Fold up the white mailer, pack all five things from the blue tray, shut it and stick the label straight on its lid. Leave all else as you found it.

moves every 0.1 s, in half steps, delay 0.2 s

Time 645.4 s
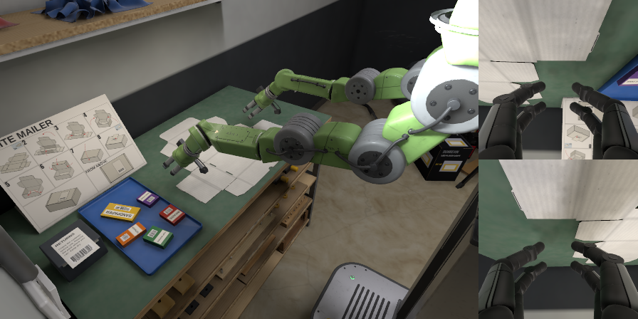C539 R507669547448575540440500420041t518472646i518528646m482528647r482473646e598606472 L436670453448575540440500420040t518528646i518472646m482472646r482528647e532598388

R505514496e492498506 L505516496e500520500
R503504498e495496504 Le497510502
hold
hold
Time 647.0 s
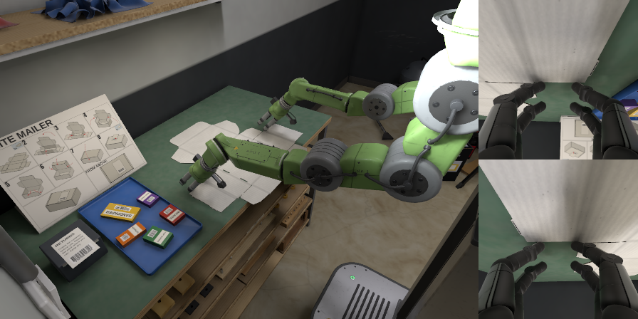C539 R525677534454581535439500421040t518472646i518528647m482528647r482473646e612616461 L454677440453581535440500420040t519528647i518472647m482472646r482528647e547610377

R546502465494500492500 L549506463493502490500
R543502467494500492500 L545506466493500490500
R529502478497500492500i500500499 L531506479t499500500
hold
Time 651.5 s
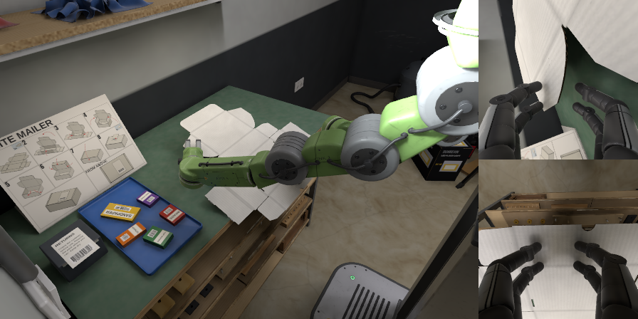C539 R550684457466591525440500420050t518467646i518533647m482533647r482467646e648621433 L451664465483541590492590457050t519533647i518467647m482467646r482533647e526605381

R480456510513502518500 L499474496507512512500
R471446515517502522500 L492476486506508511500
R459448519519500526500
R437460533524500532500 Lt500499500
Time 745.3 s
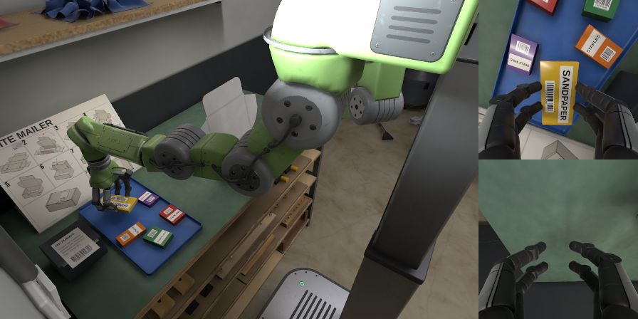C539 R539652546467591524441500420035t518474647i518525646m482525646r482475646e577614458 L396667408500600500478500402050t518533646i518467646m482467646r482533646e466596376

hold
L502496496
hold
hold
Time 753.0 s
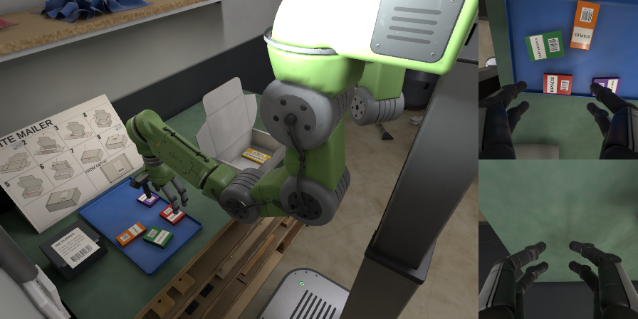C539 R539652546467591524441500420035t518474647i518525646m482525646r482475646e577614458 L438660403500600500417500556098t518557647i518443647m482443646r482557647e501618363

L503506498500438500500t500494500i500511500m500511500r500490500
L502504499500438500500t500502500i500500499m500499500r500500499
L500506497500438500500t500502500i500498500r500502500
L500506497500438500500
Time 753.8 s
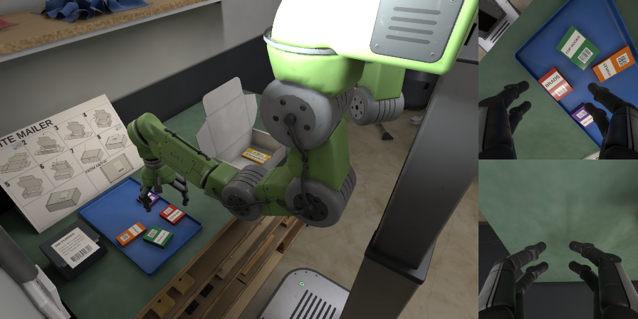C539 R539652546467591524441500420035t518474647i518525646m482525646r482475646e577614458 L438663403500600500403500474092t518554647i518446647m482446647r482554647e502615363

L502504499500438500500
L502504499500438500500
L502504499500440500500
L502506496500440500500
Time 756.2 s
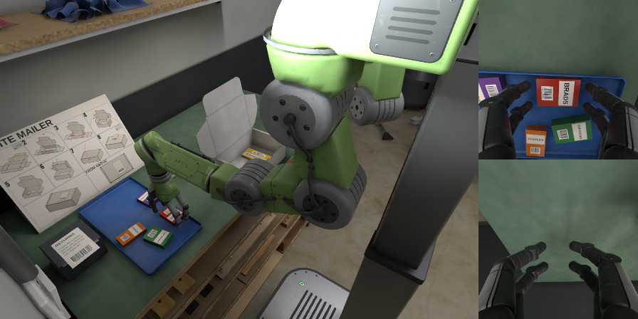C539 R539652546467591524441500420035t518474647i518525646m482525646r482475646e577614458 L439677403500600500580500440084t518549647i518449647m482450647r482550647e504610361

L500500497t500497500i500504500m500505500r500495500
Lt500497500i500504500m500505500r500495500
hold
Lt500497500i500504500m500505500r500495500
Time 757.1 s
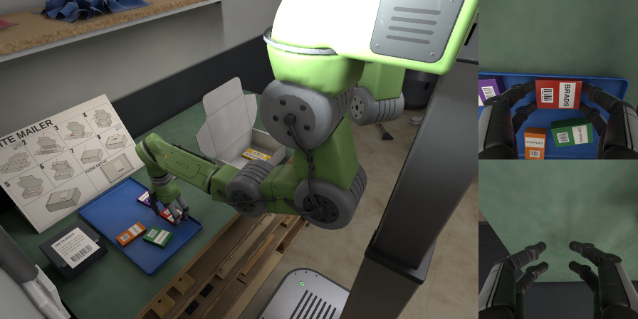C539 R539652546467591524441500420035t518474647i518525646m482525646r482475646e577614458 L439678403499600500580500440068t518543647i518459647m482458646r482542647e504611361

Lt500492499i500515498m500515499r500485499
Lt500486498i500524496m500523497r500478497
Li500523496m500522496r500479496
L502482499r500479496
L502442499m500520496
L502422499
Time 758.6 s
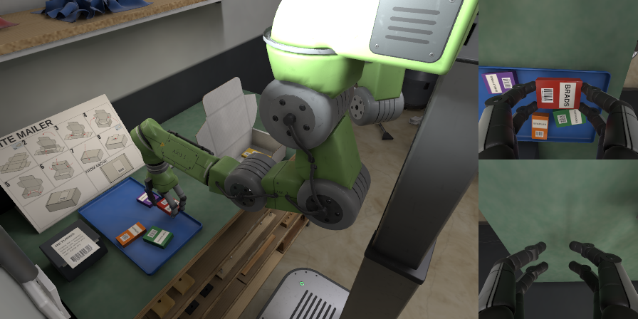C539 R539652546467591524441500420035t518474647i518525646m482525646r482475646e577614458 L439667403500600500580500440064t518541647i518460647m482460647r482541647e504606361

hold
hold
L512460503510510513500
L526430508517524525500
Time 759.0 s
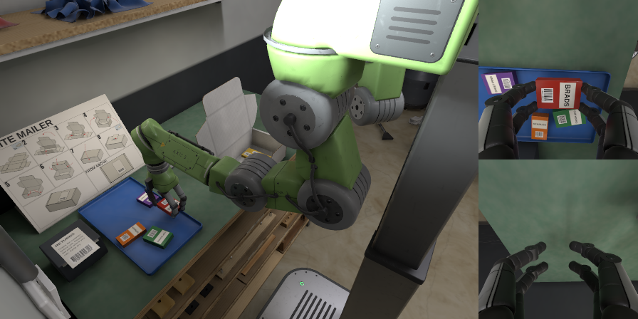C539 R539652546467591524441500420035t518474647i518525646m482525646r482475646e577614458 L439667403499600500580500440064t518541647i518460647m482460647r482541647e504607361

L545436516513544520500
L558468527502558509500
L564486535494570499500
L565492539490576497500
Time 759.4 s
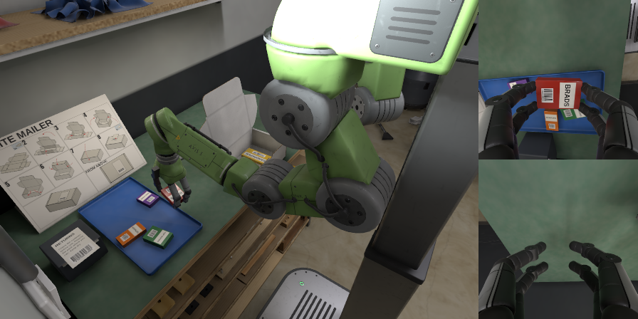C539 R539652546467591524441500420035t518474647i518525646m482525646r482475646e577614458 L445656406488599509564515425064t518541647i518460647m482460647r482541647e513606356

L567494539490580497500
L572494538490580497500
L573492537492576496500
L572492539492574496500
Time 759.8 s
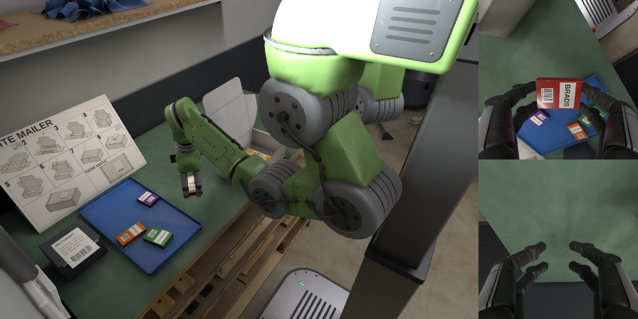C539 R539652546467591524441500420035t518474647i518525646m482525646r482475646e577614458 L459655414493599508516509402064t518541647i518460647m482460647r482541647e517606356

L567494542492568496500
L563494547492560499500
L566494561494550499500
L568496574497542500500
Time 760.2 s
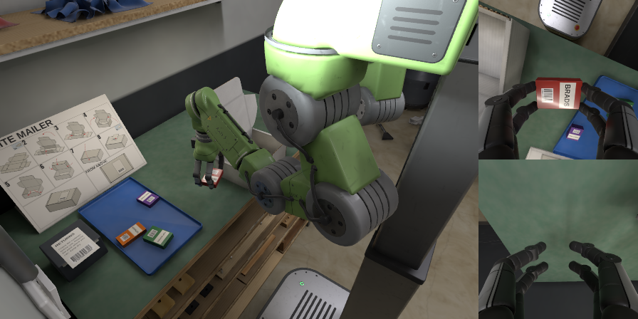C539 R539652546467591524441500420035t518474647i518525646m482525646r482475646e577614458 L473653423498600504466503406064t518541647i518460647m482460647r482541647e517606358

L568496587498526501500
L565496596502512503500
L564496602505504504500
L559502598505500504500
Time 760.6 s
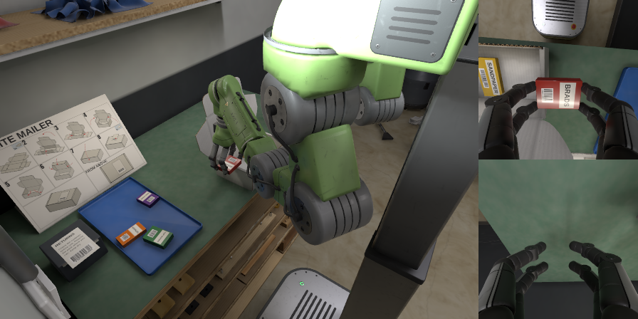C539 R539652546467591524440500420035t518474647i518525646m482525646r482475646e577614458 L487653439497600501443499418064t518541647i518460647m482460647r482541647e517604366

L545530579503498500500
L524562552500498497500
L506592525498500494500
L496604508498500491500
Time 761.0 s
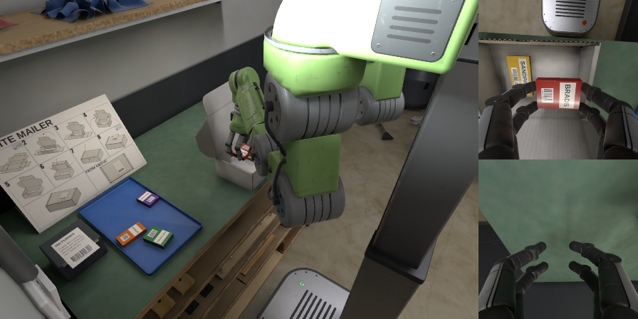C539 R539652546467591524440500420035t518474647i518525646m482525646r482475646e577614458 L498657458495600502442499418064t518541647i518460647m482460646r482541647e517603380

L494588499
L495560496t500489499i500516498m500515498r500484498
L498530497t500496500i500506500m500505500r500494500
Lt500501500i500499500m500499500r500501500
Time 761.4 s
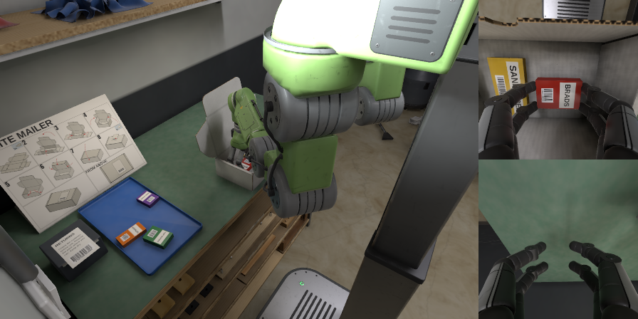C539 R539652546467591524441500420035t518474647i518525646m482525646r482475646e577614458 L498675461500600499442499419064t518541647i518460647m482460646r482541647e516608386

Lt500501500i500499500m500499500r500501500
Lt500502500i500498500m500499500r500502500
Lt500502500i500498500m500498500r500502500
Lt500505500i500495500m500494500r500505500
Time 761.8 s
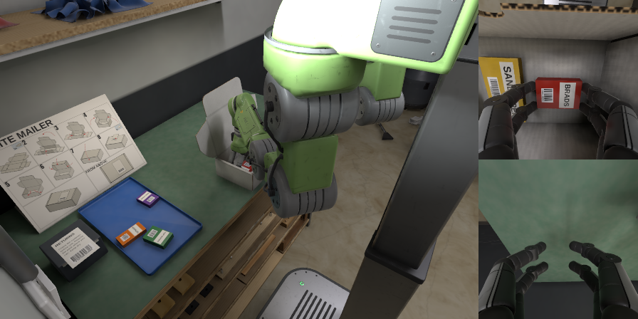C539 R539652546467591524441500420035t518474647i518525646m482525646r482475646e577614458 L498678461500600500442500418069t518543647i518458647m482458647r482543647e516610385

Lt500504500r500504500
Lm500497500
Lm500499500
L500490497
L504448495502500503500
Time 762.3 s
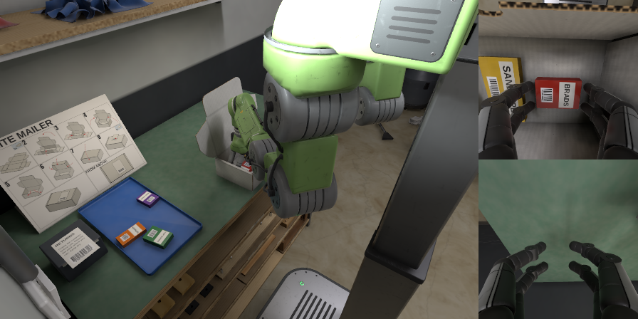C539 R539652546467591524441500420035t518474647i518525646m482525646r482475646e577614458 L498678461500600500442500418078t518547647i518453647m482453647r482547647e516610385

L505402494505500506500
L505380486505500506500t500495500i500506500m500507500r500494500
L495390474502500506500t500498500i500501500m500501500r500499500
L475428444t500495500i500508500m500508500r500492500
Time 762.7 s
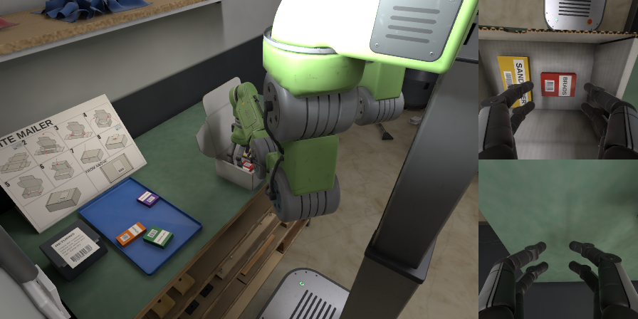C539 R539652546467591524441500420035t518474647i518525646m482525646r482475646e577614458 L498665460497600503442501418078t518547647i518453647m482453647r482547647e516607383

L452468413498500497500t500501500i500498500m500498500r500502500
L439492393495500494500
L434498387495498494500
L428502389495492496500
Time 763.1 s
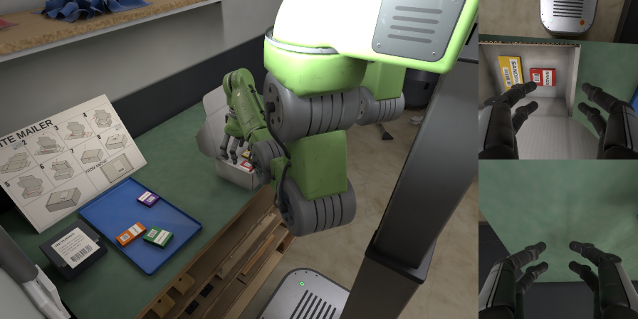C539 R539652546467591524441500420035t518474647i518525646m482525646r482475646e577614458 L492653447496600504442501418070t518544647i518457647m482457647r482543647e517603374

L423504398495482496500
L414508407496470498500
L404510417496458498500
L396512423497448500500
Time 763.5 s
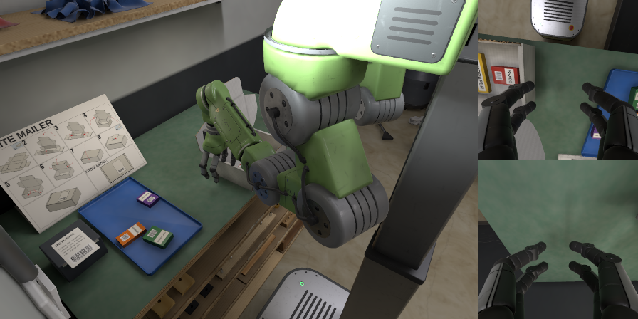C539 R539652546467591524441500420035t518474647i518525646m482525646r482475646e577614458 L477653426500600502449501414075t518545647i518454647m482455647r482546647e517603361

L392510426498442501500
L390512428498440501500
L390512428498440501500
L390512428500440503500
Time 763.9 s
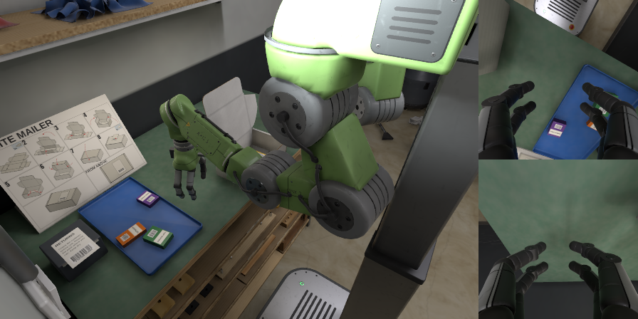C539 R539652546467591524441500420035t518474647i518525646m482525646r482475646e577614458 L455655411500600501484501401075t518545647i518454647m482455647r482546647e513603359

L391510429500440503500
L390510430500440503500
L389510429500440503500
L390512428500440503500
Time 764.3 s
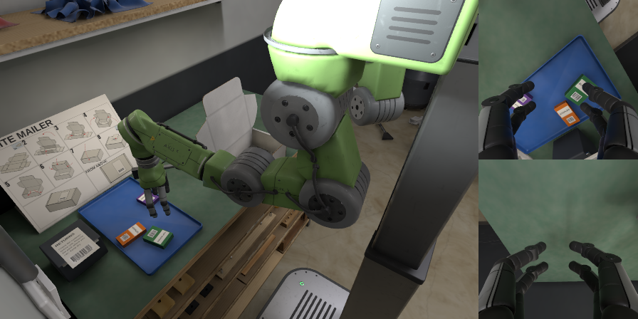C539 R539652546467591524441500420035t518474647i518525646m482525646r482475646e577614458 L433658397501600500526500403075t518545647i518454647m482455647r482546647e502602361

L399510433500442503500
L433504455500462503500
hold
L499498496
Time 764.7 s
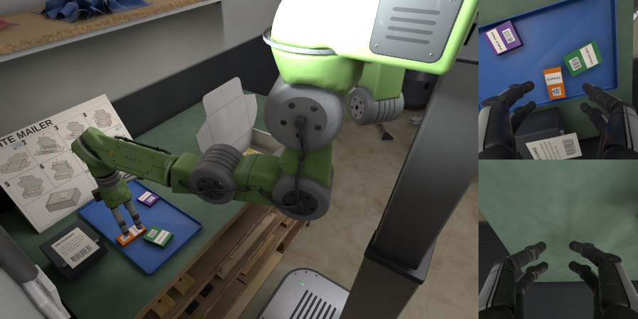C539 R539652546467591524441500420035t518474647i518525646m482525646r482475646e577614458 L412660384501600500562500422075t518545647i518454647m482455647r482546647e486600361

hold
hold
hold
L499502498
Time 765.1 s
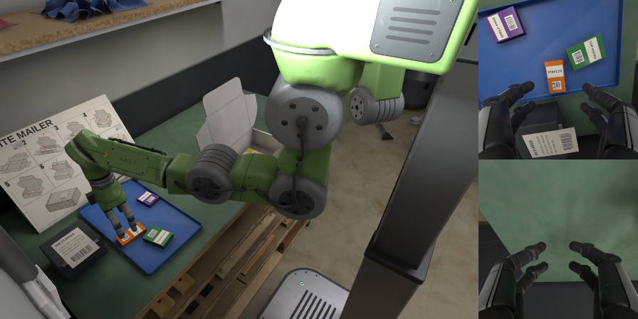C539 R539652546467591524441500420035t518474647i518525646m482525646r482475646e577614458 L410660383500600500564500423075t518545647i518454647m482455647r482546647e484599360

L500502500
hold
L502498499
hold
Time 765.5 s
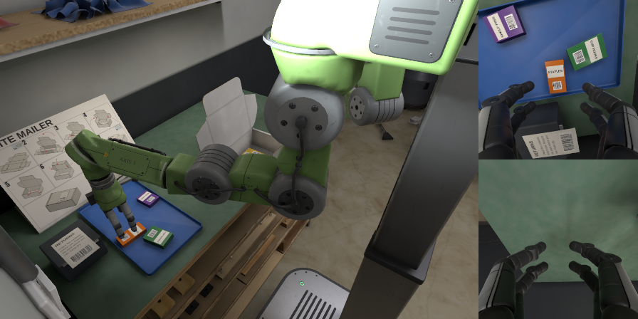C539 R539652546467591524441500420035t518474647i518525646m482525646r482475646e577614458 L410661383500600500564500423075t518545647i518454647m482455647r482546647e484599360

hold
L496538498500484500500t500495500i500504500m500505500r500496500
L490572497500470500500
L492578496500474500500i500505500r500495500
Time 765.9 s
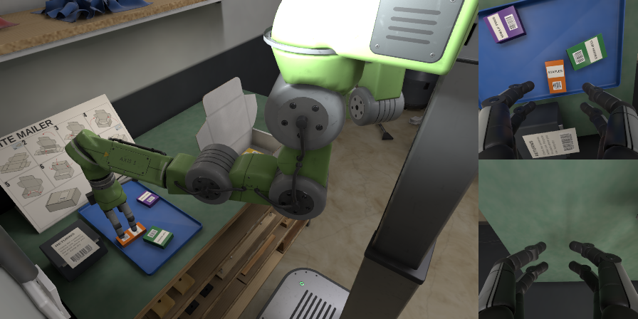C539 R539652546467591524441500420035t518474647i518525646m482525646r482475646e577614458 L410661383500600500565501424075t518545647i518454647m482455647r482546647e484599360

L495558496t500495500i500506500m500507500r500493500
L500536497t500495500i500510500m500505500r500490500
L502518499t500495500i500505500m500505500r500495500
L502510499t500495500i500505500m500505500r500495500
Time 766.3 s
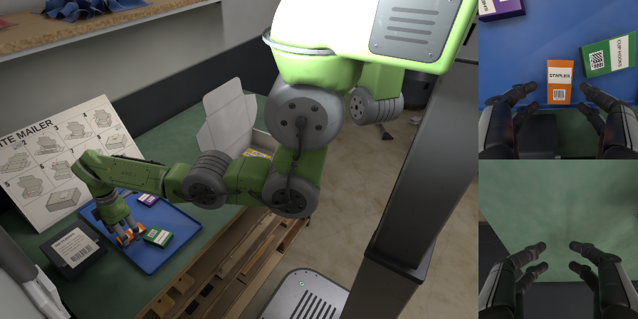C539 R539652546467591524441500420035t518474647i518525646m482525646r482475646e577614458 L408676383500600500575500434062t518539647i518461647m482461647r482539647e482603361

L502508499t500497499i500503499m500504499r500496499
L502506499t500493498i500511498m500511498r500489498
Lt500498500i500503500m500502500r500498500
Lt500493499i500508499m500508499r500492499
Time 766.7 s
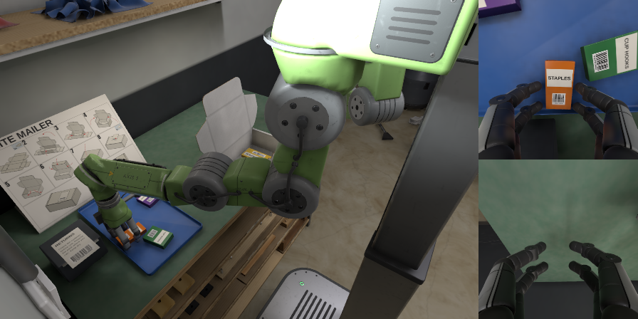C539 R539652546467591524441500420035t518474647i518525646m482525646r482475646e577614458 L408678383500600500575500434050t518533646i518467646m482467646r482532646e482605361

Lt500499501i500501501m500501501r500499501
Lt500496501i500504501m500504501r500496501
Lt500498500i500504500m500503500r500497500
Lt500492498i500512497m500511497r500488497
Lt500487496i500519494m500519494r500481494
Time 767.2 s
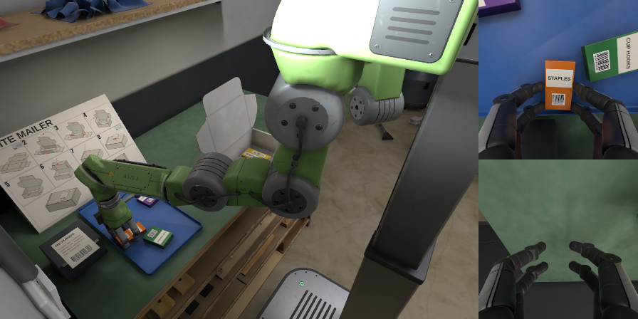C539 R539652546467591524441500420035t518474647i518525646m482525646r482475646e577614458 L408678383500600500575500434040t518529647i518472647m482472647r482528647e482605361

Li500520493m500520493r500480493
L502490499m500519494
L502454499t500488496i500518494
L502422499
L502434499
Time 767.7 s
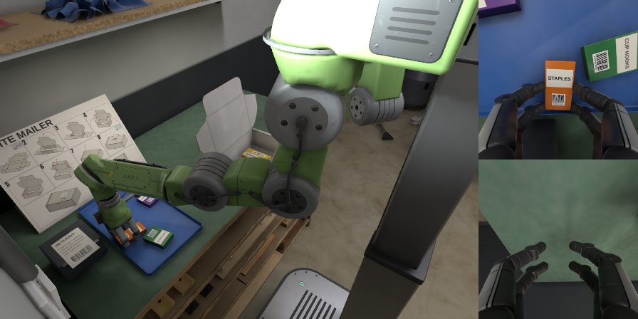C539 R539652546467591524441500420035t518474647i518525646m482525646r482475646e577614458 L409677383500600500575500434037t518527646i518474646m482474646r482526646e482605361

L502470499
hold
hold
L514462505505506516500
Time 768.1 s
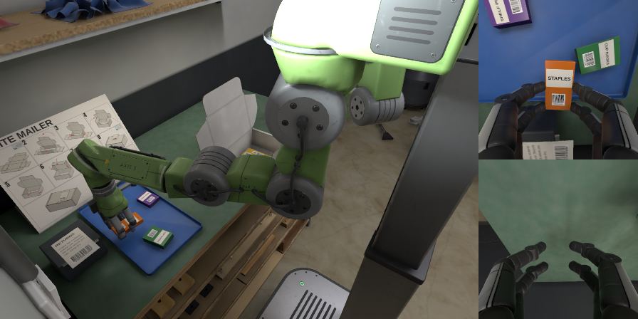C539 R539652546467591524441500420035t518474647i518525646m482525646r482475646e577614458 L409667383499600500575501434036t518527646i518474646m482474646r482526646e483601361

L534428515509518531500
L568434534507536525500
Re498498501 L594466552500552507500e572524496
Re498496501 L605488563495562496500e557526499
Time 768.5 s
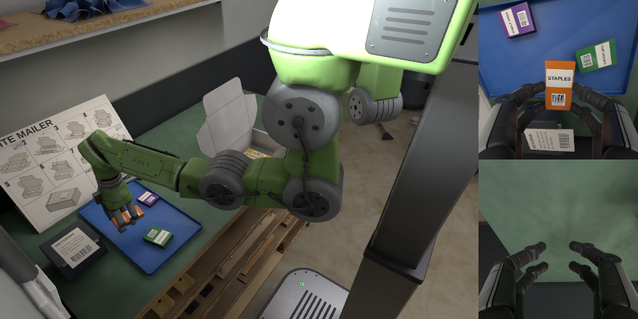C539 R539652546467591524441500420035t518474647i518525646m482525646r482475646e577614458 L412658385486599504568513428036t518527646i518474646m482474646r482526646e492602359

L607496565492564493500
L607496565492566493500
L609496565492566493500
L611492564492566493500
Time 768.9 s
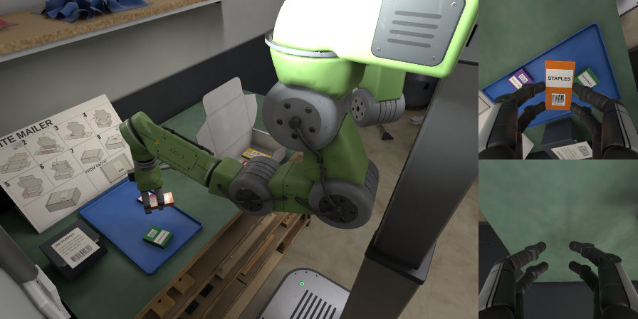C539 R539652546467591524441500420035t518474647i518525646m482525646r482475646e577613458 L434655398489599506532509406036t518527646i518474646m482474646r482526646e506606358

L612492566492566493500
L612494566492566493500
L611496567494564492500
L603494570495558494500
